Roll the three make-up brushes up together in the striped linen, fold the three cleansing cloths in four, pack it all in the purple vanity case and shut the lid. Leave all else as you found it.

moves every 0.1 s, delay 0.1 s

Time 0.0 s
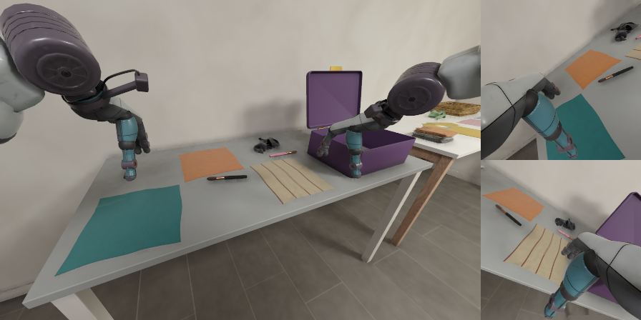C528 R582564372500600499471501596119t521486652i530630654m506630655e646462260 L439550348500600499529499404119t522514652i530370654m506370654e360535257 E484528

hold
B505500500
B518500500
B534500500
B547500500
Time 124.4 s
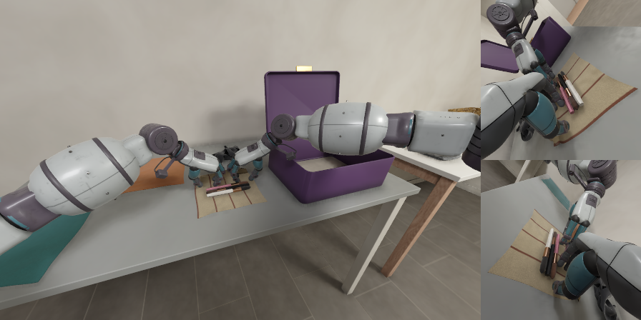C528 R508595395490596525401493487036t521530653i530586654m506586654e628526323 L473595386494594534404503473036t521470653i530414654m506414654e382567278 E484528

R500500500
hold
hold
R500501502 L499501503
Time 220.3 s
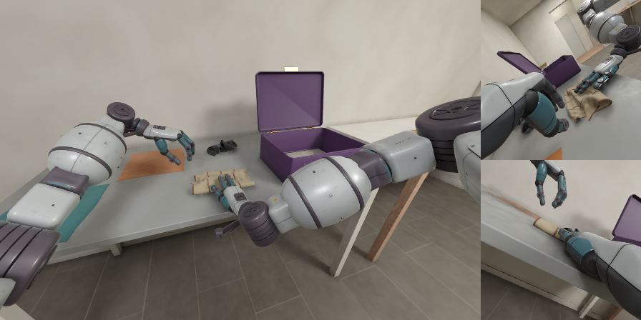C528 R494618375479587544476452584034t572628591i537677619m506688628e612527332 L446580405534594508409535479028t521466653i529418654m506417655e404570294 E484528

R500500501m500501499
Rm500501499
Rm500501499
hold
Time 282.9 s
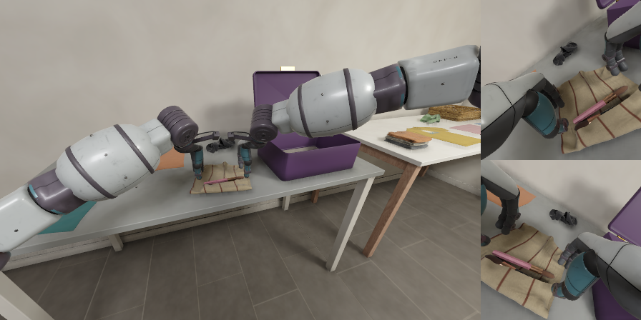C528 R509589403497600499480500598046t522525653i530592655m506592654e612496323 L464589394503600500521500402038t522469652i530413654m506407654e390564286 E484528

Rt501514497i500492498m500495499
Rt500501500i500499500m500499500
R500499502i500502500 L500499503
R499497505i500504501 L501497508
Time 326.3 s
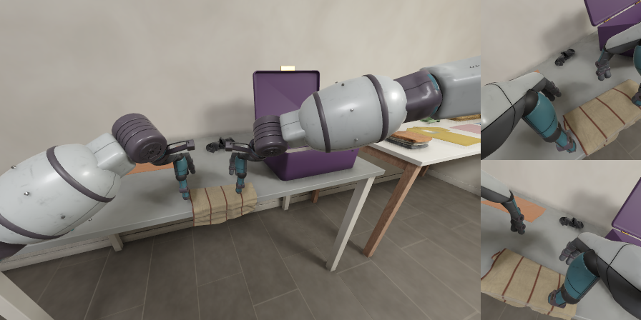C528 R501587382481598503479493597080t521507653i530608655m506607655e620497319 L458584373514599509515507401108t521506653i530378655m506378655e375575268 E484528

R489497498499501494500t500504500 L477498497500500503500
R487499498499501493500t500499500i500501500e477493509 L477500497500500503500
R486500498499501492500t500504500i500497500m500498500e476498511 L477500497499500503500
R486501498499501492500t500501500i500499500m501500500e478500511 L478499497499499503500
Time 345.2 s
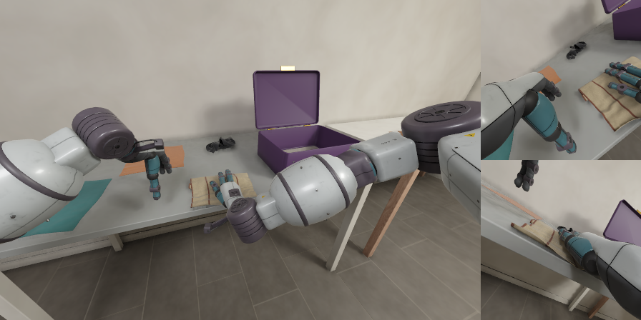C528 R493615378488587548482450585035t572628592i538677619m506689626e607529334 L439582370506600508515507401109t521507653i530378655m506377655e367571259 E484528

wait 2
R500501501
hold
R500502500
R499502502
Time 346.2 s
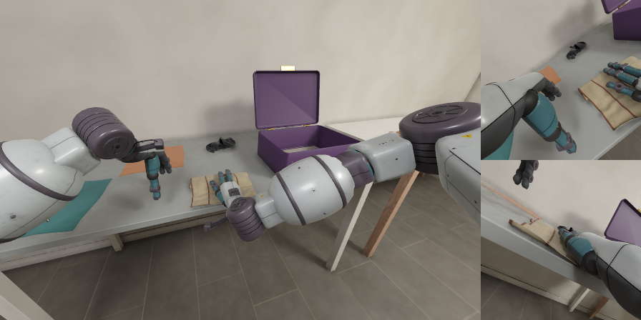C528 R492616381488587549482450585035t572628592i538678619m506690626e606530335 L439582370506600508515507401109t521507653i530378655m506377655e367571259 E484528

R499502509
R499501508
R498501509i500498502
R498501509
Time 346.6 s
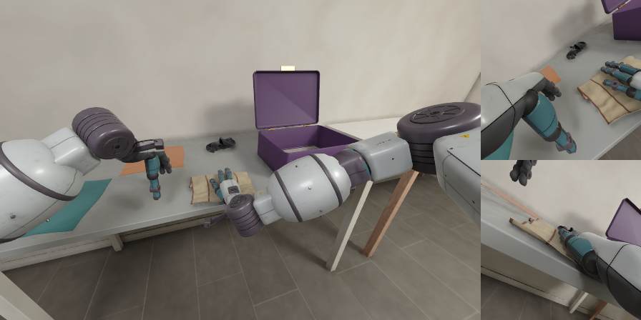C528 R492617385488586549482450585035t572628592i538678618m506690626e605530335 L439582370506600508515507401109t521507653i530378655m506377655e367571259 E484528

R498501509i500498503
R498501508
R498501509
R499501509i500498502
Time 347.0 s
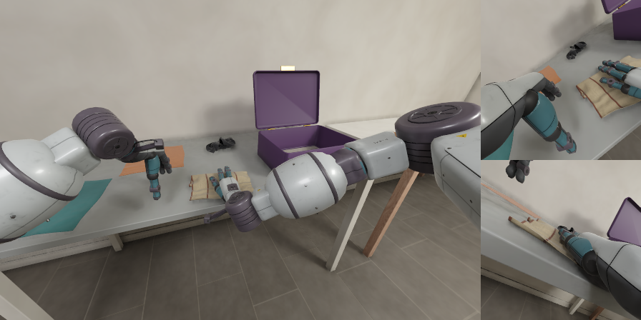C528 R491617388488586549482450585035t572628592i538678619m506690626e605530335 L439582370506600508515507401109t521507653i530378655m506377655e367571259 E484528

R499501509
R498501509t500500501
R498501509
R498501509
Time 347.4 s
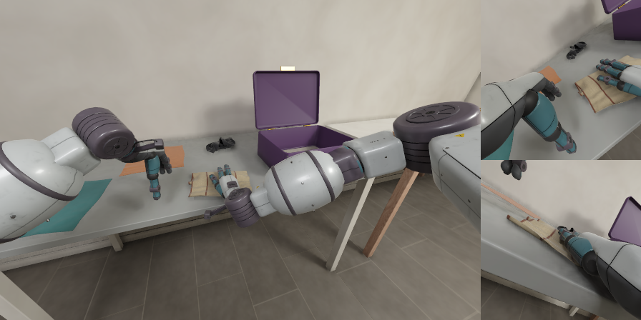C528 R490617392488586549482450585034t573628591i537676620m506690626e604530336 L439582370506600508515507401109t521507653i530378655m506377655e367571259 E484528

R498501509
R498501510t500500501
R499501510i501500500
R499501509t499500501
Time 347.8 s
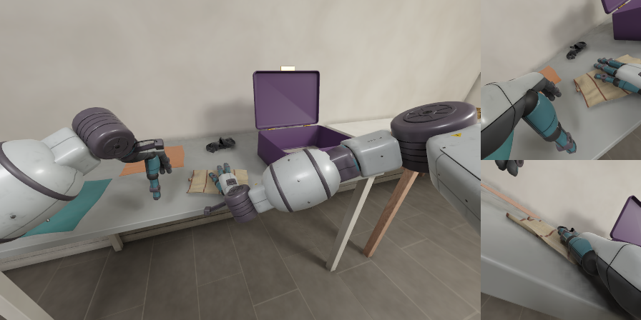C528 R489617396488586549482450585035t574628591i537676621m506690626e603530336 L439582370506600508515507401109t521507653i530378655m506377655e367571259 E484528

R498501509t495501501i500500499
R498500509t496501502i500501499
R498501509
R499500506
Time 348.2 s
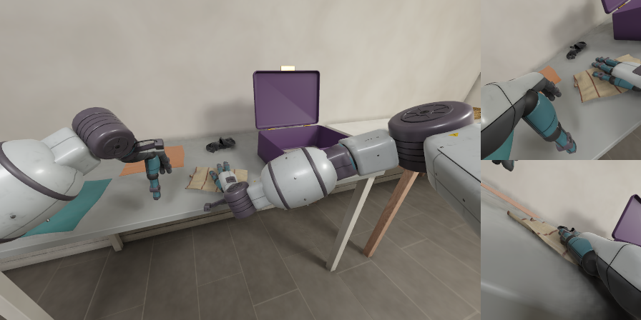C528 R489617399488587549482450585035t572628592i538677619m506690626e602530336 L439582370506600508515507401109t521507653i530378655m506377655e367571259 E484528

R500500503
Rt500499500
Rt501500500
hold
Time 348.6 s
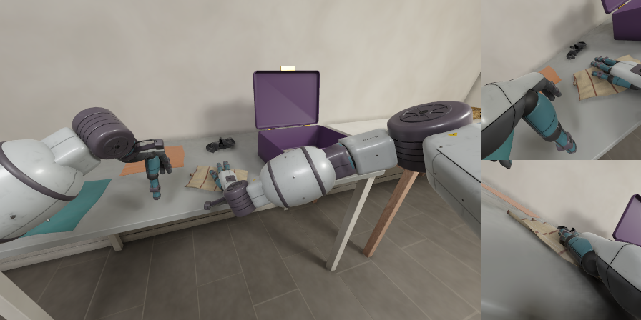C528 R488617401488587549482450585035t571628592i538677619m506690626e601530337 L439582370506600508515507401109t521507653i530378655m506377655e367571259 E484528

R500495500 L500498503500501500500t500497500i499503500m500504500
R500488500 L501496507500503499500t500493500i499507500m500507500
R500479500 L502493512499504499500t500490500i500509500m500510500
R500473500t499501499 L503492516499506499500t500490500i500510500m500511500
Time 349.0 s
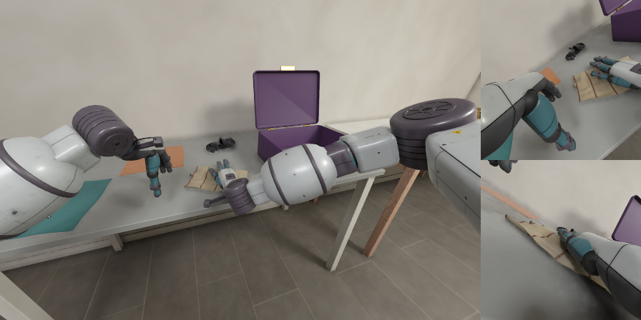C528 R488613401488587549482450585035t573628592i538677619m506690626e602528336 L439581372507600507512507401099t521502654i530383655m506382655e367571260 E484528

R501470501497502500500 L504493519499506499500t500496500i500503500m500505500
R502470502492505501500 L504496519499506499500t500497500i500503500m500504500
R505472503489507502500 L505498519499506499500t500497500i500503500
R509473503487507502500 L505498519500505499500
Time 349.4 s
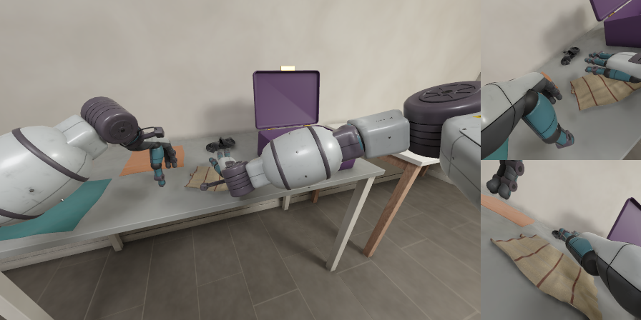C528 R489601401490590543487456589035t573628591i538677619m506690626e603520335 L441578379508600504503504400085t522495654i530390655m506391655e371569266 E484528

R513473504486507502500 L506498520500505499500i500500499m500501500
R517472505486508502500 L506498520500506500500t500502500i500498500
R520474505487508501500 L507499520499506500500t500501500i500499500
R523476506487508501500 L507499519499505500500t500493500i500505500m500503500
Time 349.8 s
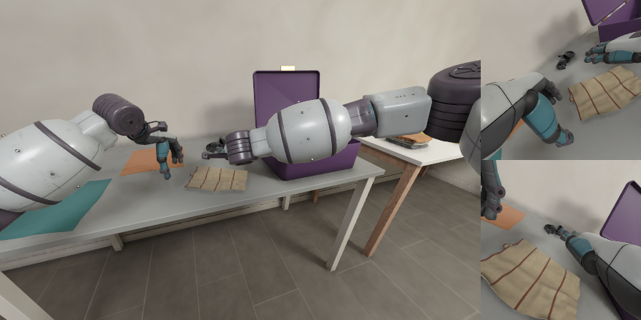C528 R495590402491596525498474597035t573628591i538677619m506689626e606511331 L443578388509600503495503400082t521494654i530390655m506392655e375568271 E484528

R525479506488507502500 L508499518500505500500t500486500i500511500m500505500e511494513
R524482506489506502500 L507499517500505500500t500502500i500499500m500499500
R520486505491505501500 L506500513500504499500t500503500i500498500m500499500
R515489504493504500500 L504501510500502499500t500507500i500495500m500497500
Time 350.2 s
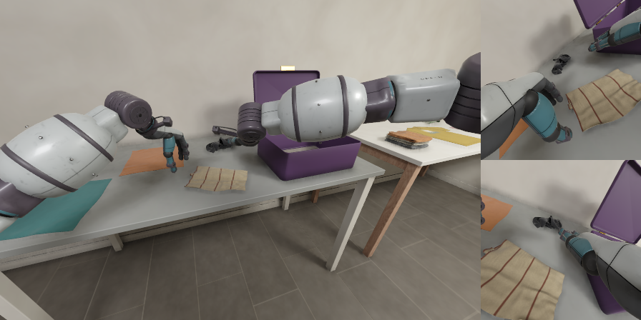C528 R505582404490599509508491599035t573628591i538677619m506689626e612506327 L446577395510600500487502401074t521488654i530395655m506394655e380566277 E484528

R509495502496502500500 L502501506500501500500
R504497501
Re502503500
hold
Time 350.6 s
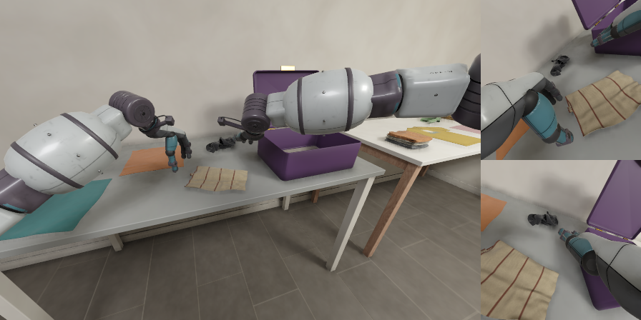C528 R508580404490599505511496599035t573628591i538677619m506689626e614505326 L447577397510599500486502401079t521492654i530392655m506392655e383565279 E484528

L500500500
hold
Rt507495503i499497504m500499501
Rt524474516i496485516m500489510
Rt524439538i494474523m500474520
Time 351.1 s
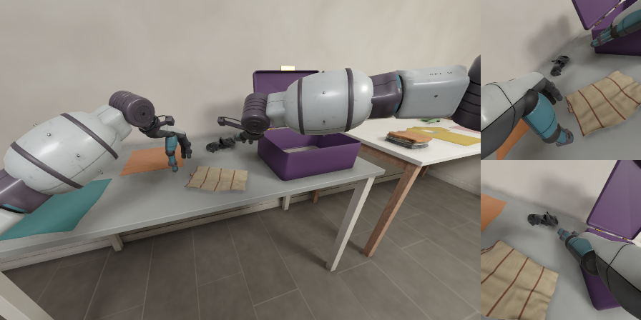C528 R508580404490599505511496599036t577626593i537676622m506689627e614505326 L447577397510599500486502401080t521492654i530392655m506392655e383565279 E484528

Rt495407554i494464526m499458524
Rt442392546i496467519m499461516
Rt427415523m500472509
Rt451453504i499490504m500483503
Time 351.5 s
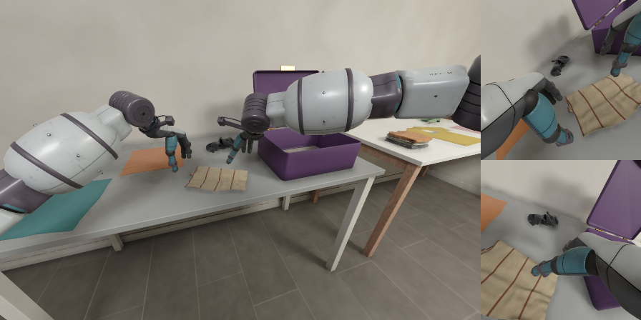C528 R508580404490599505511496599100t562518654i531636651m505643652e614505326 L447577397510599500486502401080t521492654i530392655m506392655e383565279 E484528

Rt476480496
Rt491497499i499495502m500494500 Lt500502500m500501500
R500501500500501500500t494504500i500492501m500494500 L501500503t500499500i500503500m500504500
R501502501499501499500t497509501i500490501m500492500 L504500506t500495500i500507500m500508500
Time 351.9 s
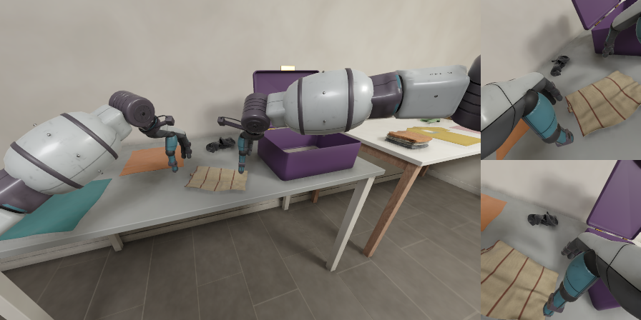C528 R508580404490599505511496599119t523489653i530628654m506630654e614505326 L447577397510599500486502401080t521493654i530392655m506393655e383565279 E484528

R501503501499501499500t499511500i500490500m500490500 L507502510501501501500t500491500i500510500m500510500
R501504501499502498500t499511500i500490500m500490500 L508503514t500491500i500509500m500505500
R501505501498502498500t500509500i500495500m500489500 L509504514501500502500t500491500i500504500m500505500
R501506501498502498500t500504500i500495500m500495500 L509505513501500502500t500502500m500501500
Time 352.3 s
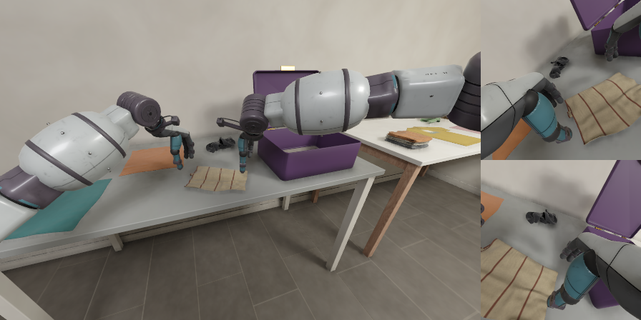C528 R509581405492600504513497599093t521502653i530614655m506618654e613505327 L450578402509600501485502401061t522484654i530403655m506402655e386565282 E484528

R501506501499502498500t500502500m500495500 L509506511t500495499i500506499m500505499
R500506501499502498500t500502500i500499500m500499500 L509506510501501501500t500500499i500502500m500502500
R500506501t500499500 L508507508t500500499m500501500
R500507500t500499500 L508508506501500501500t500499500i500498500
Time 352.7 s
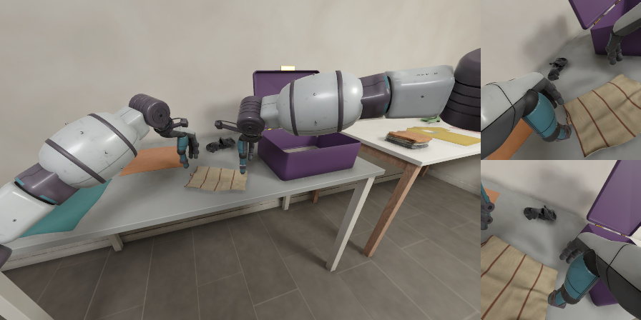C528 R509584405495600502516499599086t521506653i530611655m506612654e610505328 L454581407507600502484503401055t522481653i530406655m506405654e390565286 E484528

R500507500t500503500i500497500m500498500 L508510504501500501500
R499508500t500508500i500494500m500497500 L508511503
R499508500t500499500i500501500m500499500 L507512502
R499507500t500498500i500501500m500499500 L506512502e502503500
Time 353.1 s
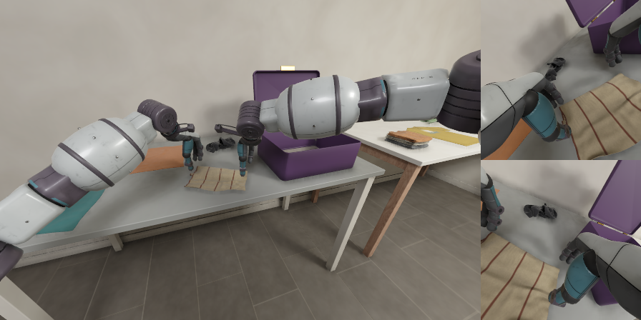C528 R509587405495600502516499599079t522510653i530608655m506610654e610506328 L457585408506600502484503401055t522480653i530405654m506405654e393567287 E484528

R499506500t500496500i500502500 L505510502
R499504500 L503508501
R500503500 L502506500
hold
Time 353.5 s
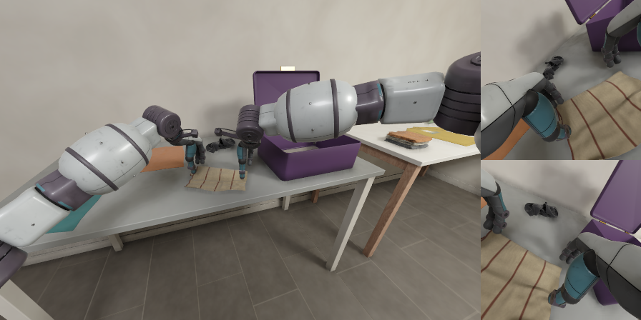C528 R509589405495600502516499599084t521506653i530610655m506610654e609507329 L458589409506600502484503401055t522480653i530405654m506405654e394568288 E484528

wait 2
R499501499
R499503500 L501502500
R498505500 L502504499
R498506500 L503506499
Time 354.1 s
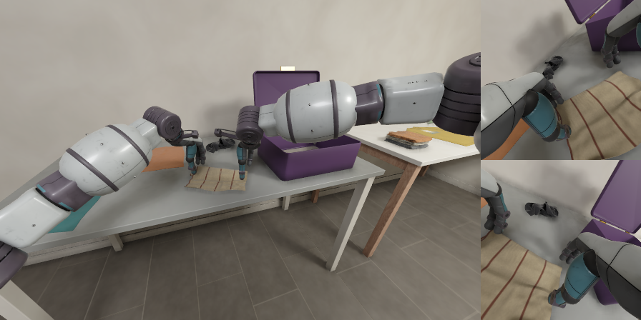C528 R509590405495600502516499599084t521506653i530610655m506610654e609507329 L459590409506600503484504401055t522480653i530405654m506405654e394569288 E484528

R498506500 L502505500
R499506500 L501505500
R500506500 L501505500500500501500
R500506500 L501506500
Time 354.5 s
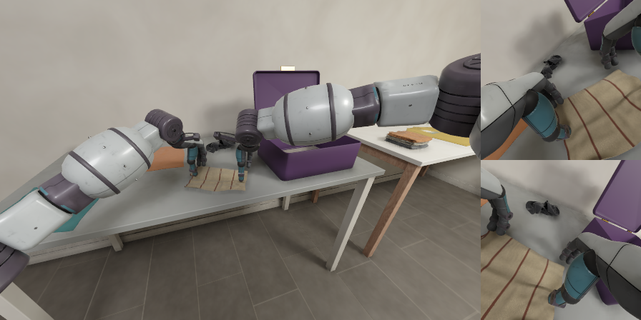C528 R508593405495600502516499599084t521506653i530610655m506610654e608508330 L460592409506600503484504401055t522480653i530405654m506405654e394570287 E484528

R499505500e500507502 L501506500
R499505500e500507502 L500506500
R500506500e500504501 L500506500
R500504500
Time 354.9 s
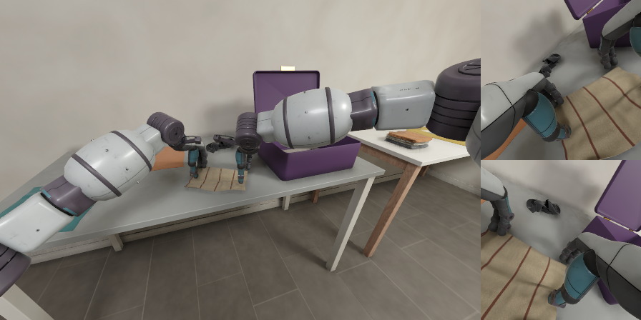C528 R508595405495600502516499599084t521506653i530610655m506610654e608510330 L460594409505600503484503401054t522480653i530405654m506405654e395571287 E484528

R500499500 L500500500
hold
L500500500
hold
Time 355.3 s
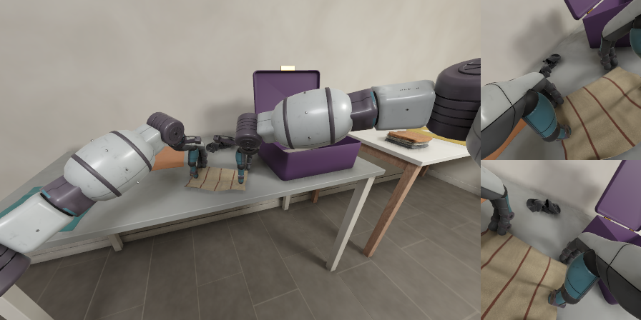C528 R508595405495600502516499599084t521506653i530610655m506610654e608510330 L460594409505600503484504401055t522480653i530405654m506405654e395571287 E484528

hold
Li501500501
hold
R500501500 L500501500
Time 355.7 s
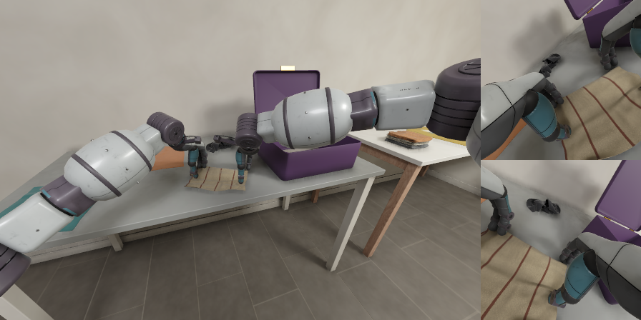C528 R508595405495600502516499599084t521506653i530610655m506610654e608510330 L460594409505600503484504401055t522480653i530405655m506405654e395571287 E484528

R500502500 L500502500
R500503500 L500503500
R500503500
R500503501 Li499500500
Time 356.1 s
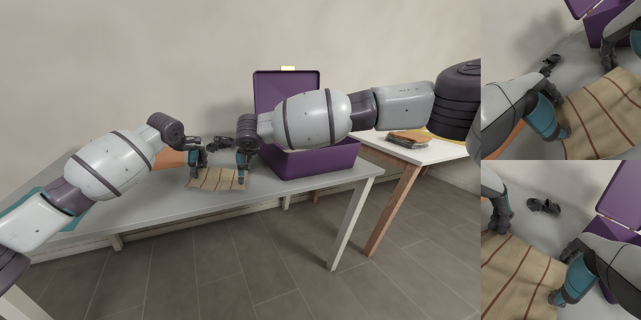C528 R508596405495600502516499599084t521506653i530610655m506610654e608510330 L460594409505600503484504401055t522480653i530405655m506405654e394571287 E484528

R500503501t500501500i500499500m500498500 Lt500498500i499501499m500501500
R500503500t500502500m500499500 L500503501t500496500i500504499
R500503500t500509500i500495500m500497500 Lt500492499i500506499m500502499
Rt500502500i500498500m500497500 L500502501t501486498i500510499m500505499
